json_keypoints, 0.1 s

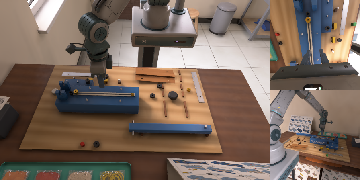R 518 -239 137, 1 -1 -100, -100 -3 -1, 32. Base. Camera 978 -125 646, -63 2 -77, 0 100 3
{"arm": {"points": [517.5, -238.3, 256.7, 544.4, -238.5, 136.9, 492.5, -240.1, 136.5]}, "base": [0.0, 0.0, 0.000]}

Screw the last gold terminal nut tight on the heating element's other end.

{"arm": {"points": [510.0, -183.8, 249.8, 534.2, -173.7, 129.9, 487.1, -195.4, 129.7]}}
